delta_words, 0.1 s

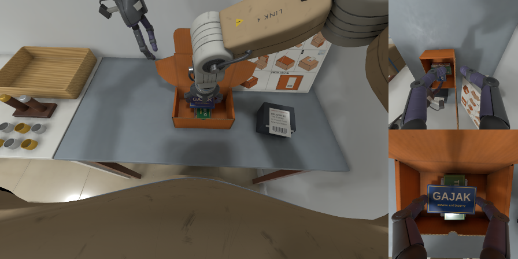R 36 445 350, 2 94 34, 100 0 -4, 94, tips 0 -59 146, 0 52 146. L -134 295 433, 21 98 -1, 3 0 100, 27, tips 0 22 146, 0 -22 147. Base. Head 3 63. Camera 1338, 0 89 45, 100 0 0

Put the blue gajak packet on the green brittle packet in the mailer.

R down 24 tipaway 0 close 15t500510501i500483500 L right 0 close 1i500500500 B500500500
